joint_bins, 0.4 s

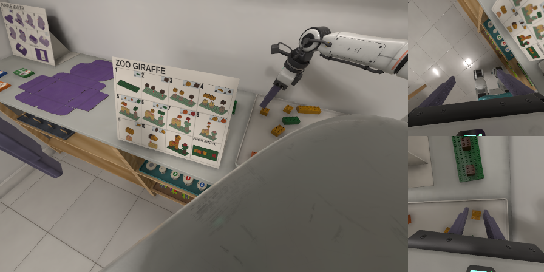R joints 87 96 -94 91 -83 70 -27, 391 -577 72, 23 8 -97, 34 -94 0, 45. L joints 120 39 -87 114 121 -100 78, 346 139 294, 0 0 -100, 0 -100 0, 128. Torso joints 336. Base. Head -37 52. Camera 130 -46 498, 49 -37 -78, -60 -80 0

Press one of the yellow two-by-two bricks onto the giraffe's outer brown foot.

123 131 122 126 130 119 124 90 128 128 128 128 128 128 128 255 128 128 128 128 128 128
